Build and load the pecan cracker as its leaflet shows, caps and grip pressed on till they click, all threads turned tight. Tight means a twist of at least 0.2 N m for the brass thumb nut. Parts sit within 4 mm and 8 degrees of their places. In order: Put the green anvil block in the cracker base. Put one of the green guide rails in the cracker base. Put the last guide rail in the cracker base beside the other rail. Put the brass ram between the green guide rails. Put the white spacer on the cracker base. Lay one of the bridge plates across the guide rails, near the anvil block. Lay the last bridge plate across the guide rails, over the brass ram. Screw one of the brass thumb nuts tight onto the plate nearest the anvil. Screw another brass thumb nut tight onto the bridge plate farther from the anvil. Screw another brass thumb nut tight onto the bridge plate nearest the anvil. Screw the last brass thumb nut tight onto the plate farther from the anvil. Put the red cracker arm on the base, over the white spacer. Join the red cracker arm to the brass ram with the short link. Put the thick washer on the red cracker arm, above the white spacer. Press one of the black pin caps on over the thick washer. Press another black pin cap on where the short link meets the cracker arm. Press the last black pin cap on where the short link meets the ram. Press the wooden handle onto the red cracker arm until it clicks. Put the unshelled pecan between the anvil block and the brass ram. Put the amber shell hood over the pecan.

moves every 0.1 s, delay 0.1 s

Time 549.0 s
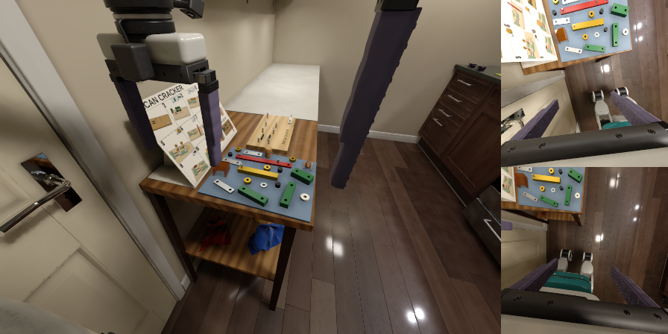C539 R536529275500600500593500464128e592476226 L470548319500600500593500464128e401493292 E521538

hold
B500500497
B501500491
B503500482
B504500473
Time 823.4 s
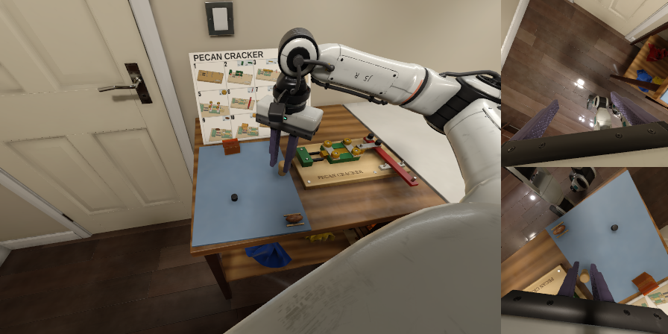C546 R517590339501600501416500555027e589540327 L390567250500600500566500575128e378517177 E471546

R454503481500499501500
R457508482
R462514484500499501500
R473517489
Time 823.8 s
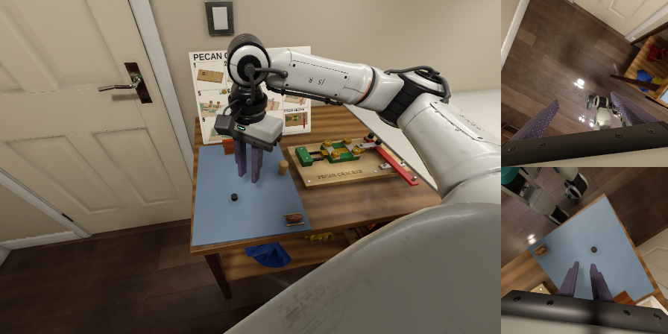C546 R497591330500600500416500554027e570540333 L390566250500600501566500575128e378516177 E471546

R486516494
R495513498
R499509500
R500505500500500500500
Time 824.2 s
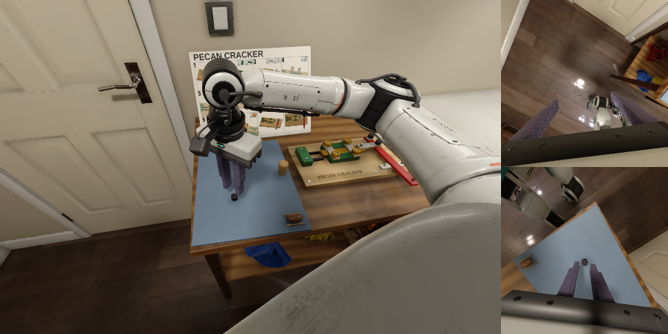C546 R489598327500600500415500553027e563544334 L390566250500600501566500575128e378516177 E471546

hold
hold
hold
R500503500
R500508500
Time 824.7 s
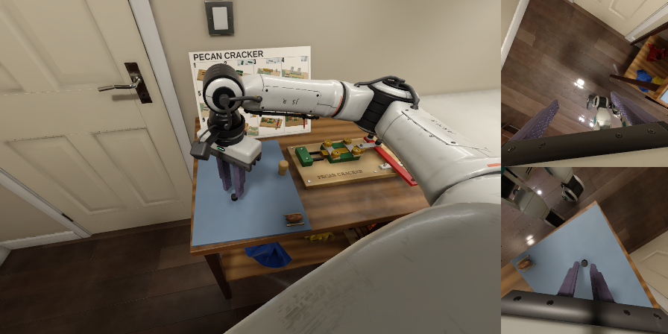C546 R489600327500600500415500553027e563544334 L390566250500600501566500575128e378516177 E471546

R500514500
R500518500
R500516500
R500510500
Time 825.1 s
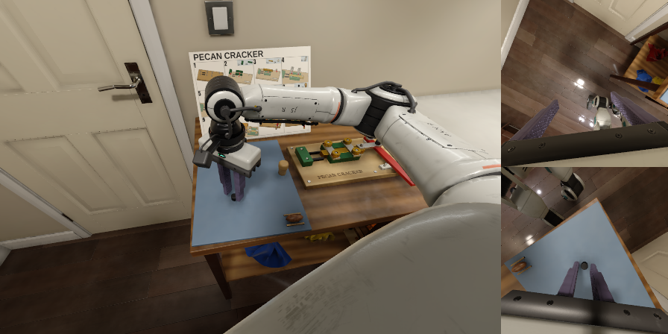C546 R489605327500600500415500553027e563547334 L390566250500600501566500575128e378516177 E471546

R500505500
hold
R500500500
R500499500500500500479
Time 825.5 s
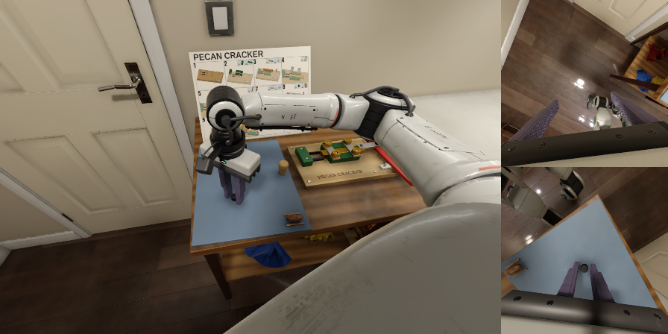C546 R489608327500600500415500553027e564548333 L390566250500600501566500575128e378516177 E471546

hold
R500500500
hold
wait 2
R500495500
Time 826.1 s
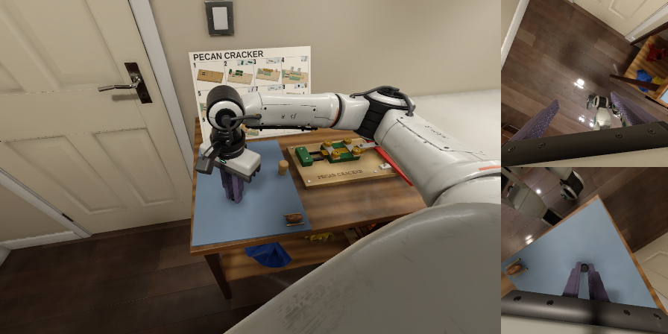C546 R489608327500600500415500553017e564548333 L390566250500600501566500575128e378516177 E471546

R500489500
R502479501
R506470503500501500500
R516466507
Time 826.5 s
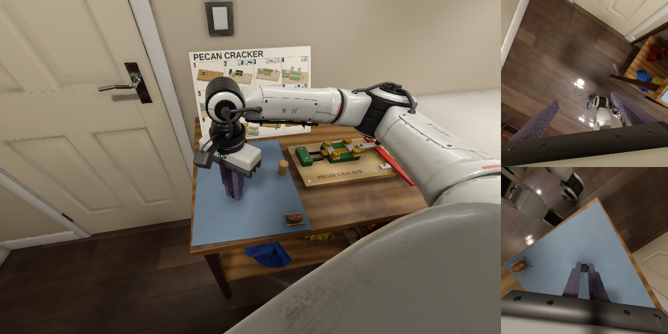C546 R490603327500600500415500553017e564546334 L390566250500600501566500575128e378516177 E471546

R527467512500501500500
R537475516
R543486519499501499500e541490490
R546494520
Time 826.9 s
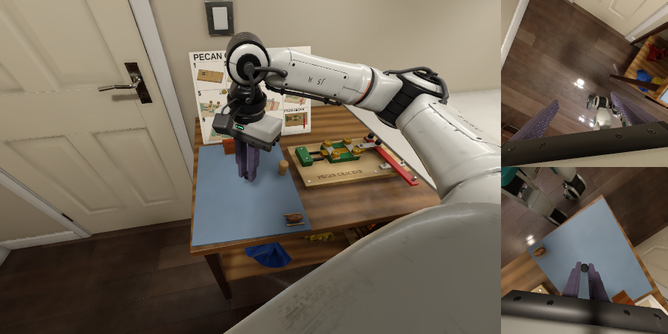C546 R501589332499600501416499555017e574540332 L390566250500600501566499575128e378516177 E471546

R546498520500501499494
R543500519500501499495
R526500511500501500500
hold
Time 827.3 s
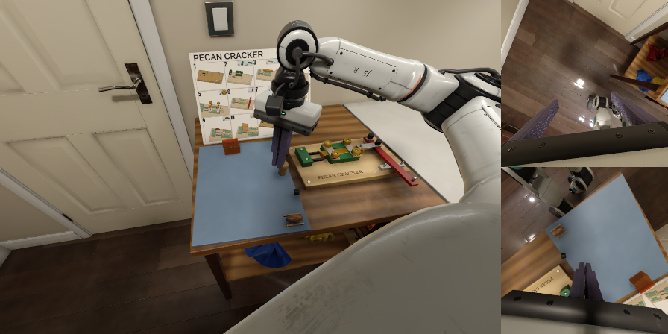C546 R521588341500600500417500556000e592539325 L390566250500600501566499575128e378516177 E471546

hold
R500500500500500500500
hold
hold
